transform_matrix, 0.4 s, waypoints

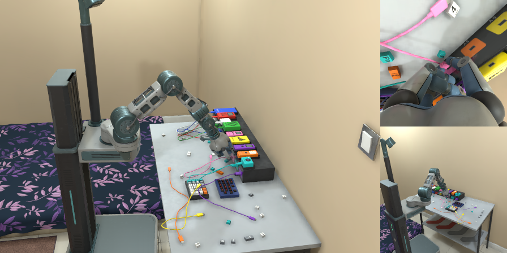R 635 7 42, 49 14 -86, 86 12 50, 0, tips 0 21 128, 21 0 162, 0 -19 95, -9 0 159. Base. Camera 322 -1707 1115, 6 89 -46, 100 -6 2
matrix: -0.171 0.857 0.487 0.635 0.983 0.117 0.139 0.007 0.062 0.502 -0.862 0.042; gripper: 0.000; thumb: 0.000 0.021 0.128; index: 0.021 0.000 0.162; middle: 0.000 -0.019 0.095; ring: -0.009 0.000 0.159
base: 0.000 0.000 0.000

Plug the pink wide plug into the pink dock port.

matrix: -0.169 0.865 0.472 0.636 0.984 0.117 0.137 0.007 0.063 0.487 -0.871 0.042; thumb: 0.000 0.027 0.122; index: 0.008 0.000 0.157; middle: 0.000 -0.023 0.098; ring: 0.002 0.000 0.153
base: 0.000 0.000 -0.001
